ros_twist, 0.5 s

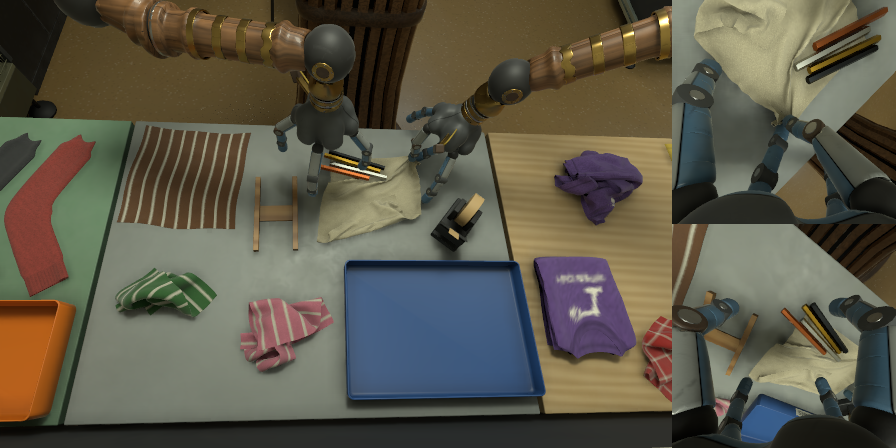R 441 -105 105, 0 0 -100, 22 97 0, 165, tips 0 -92 179, 92 0 179, 0 92 179, -93 0 179. L 391 142 35, 0 -36 -93, 10 -93 36, 0, tips 0 11 182, 116 0 177, -2 -4 181, -115 0 177. Base. Camera 890 -125 800, -37 7 -93, 1 100 7

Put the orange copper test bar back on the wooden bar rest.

right_twist: {linear: {x: -0.018, y: 0.072, z: -0.081}, angular: {x: -0.01, y: -0.01, z: -0.08}}
right_gripper: {position: 0.165}
right_thumb: {thumb_x: 0.000, thumb_y: 0.000, thumb_z: 0.000}
right_index: {index_x: 0.000, index_y: 0.000, index_z: 0.000}
right_middle: {middle_x: 0.000, middle_y: 0.000, middle_z: 0.000}
right_ring: {ring_x: 0.000, ring_y: 0.000, ring_z: 0.000}
left_twist: {linear: {x: -0.001, y: 0.001, z: -0.001}, angular: {x: 0.00, y: 0.00, z: 0.00}}
left_gripper: {position: 0.000}
left_thumb: {thumb_x: 0.000, thumb_y: 0.000, thumb_z: 0.000}
left_index: {index_x: 0.000, index_y: 0.000, index_z: 0.000}
left_middle: {middle_x: 0.000, middle_y: 0.000, middle_z: 0.000}
left_ring: {ring_x: 0.000, ring_y: 0.000, ring_z: 0.000}
cmd_vel: {linear: {x: 0.000, y: 0.000}, angular: {z: 0.000}}
